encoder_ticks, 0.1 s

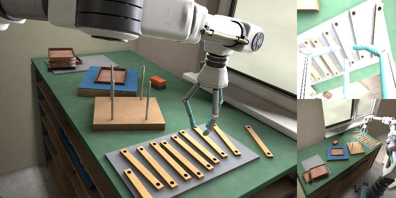R joints 57 101 -69 72 -80 78 -120, 334 -729 885, 0 0 -100, 3 -100 0, 39, tips 0 -26 199, 22 13 200, -23 13 200. Torso joints 325. Base. Camera -350 -806 1290, 84 32 -44, 40 -91 8
2699,3194,1264,2869,1142,2935,681,39,0,-26,199,22,13,200,-23,13,200,325,0,0,2048

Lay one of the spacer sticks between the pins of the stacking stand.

2698,3192,1265,2868,1140,2936,681,40,0,-26,199,23,13,200,-23,13,200,325,-1,2,2001
